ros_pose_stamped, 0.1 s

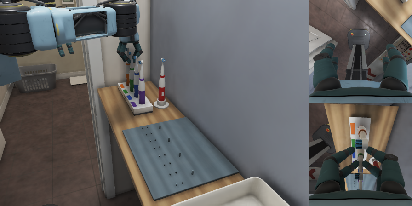R 581 -128 179, -1 -2 -100, 85 -53 0, 23, tips 19 -20 131, 19 20 131, -19 11 127, -19 -10 127. L 282 -34 278, 0 0 -100, 0 -100 0, 112, tips 19 66 131, 19 -66 131, -19 -66 131, -19 66 131. Base. Camera -175 -763 494, 73 48 -48, 56 -83 2
right_pose: {position: {x: 0.5808, y: -0.1280, z: 0.1789}, orientation: {x: 0.876, y: 0.483, z: -0.008, w: 0.007}}
right_gripper: {position: 0.0233}
right_thumb: {thumb_x: 0.0186, thumb_y: -0.0199, thumb_z: 0.1307}
right_index: {index_x: 0.0186, index_y: 0.0195, index_z: 0.1309}
right_middle: {middle_x: -0.0186, middle_y: 0.0108, middle_z: 0.1269}
right_ring: {ring_x: -0.0186, ring_y: -0.0098, ring_z: 0.1273}
left_pose: {position: {x: 0.2815, y: -0.0335, z: 0.2778}, orientation: {x: -1.000, y: 0.000, z: 0.000, w: 0.000}}
left_gripper: {position: 0.1117}
left_thumb: {thumb_x: 0.0186, thumb_y: 0.0661, thumb_z: 0.1310}
left_index: {index_x: 0.0186, index_y: -0.0661, index_z: 0.1310}
left_middle: {middle_x: -0.0186, middle_y: -0.0661, middle_z: 0.1310}
left_ring: {ring_x: -0.0186, ring_y: 0.0661, ring_z: 0.1310}
base: {forward: 0.0000, left: 0.0000, turn_left: 0.000}

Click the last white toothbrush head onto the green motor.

right_pose: {position: {x: 0.5828, y: -0.1282, z: 0.1838}, orientation: {x: 0.875, y: 0.483, z: -0.005, w: 0.003}}
right_index: {index_x: 0.0186, index_y: 0.0196, index_z: 0.1309}
right_middle: {middle_x: -0.0186, middle_y: -0.0072, middle_z: 0.1189}
right_ring: {ring_x: -0.0186, ring_y: 0.0082, ring_z: 0.1191}
left_pose: {position: {x: 0.2841, y: -0.0344, z: 0.2775}, orientation: {x: -1.000, y: 0.000, z: 0.001, w: 0.001}}
base: {forward: 0.0001, left: 0.0002, turn_left: 0.000}
